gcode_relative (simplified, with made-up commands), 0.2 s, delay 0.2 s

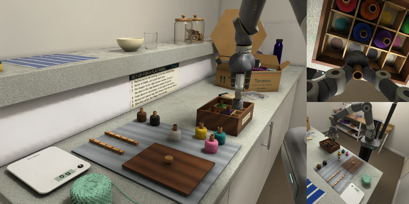R 284 -459 157, 0 -7 -100, -1 -100 7, 11, tips 0 -19 176, 30 114 166, 0 16 179, -30 108 169. Base. Camera 285 567 442, 33 -89 -31, -94 -35 -1

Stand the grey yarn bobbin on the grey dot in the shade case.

G91 G1 X-0.9 Y-0.2 Z-23.4 A0.0 B0.0 C0.0 S0.0
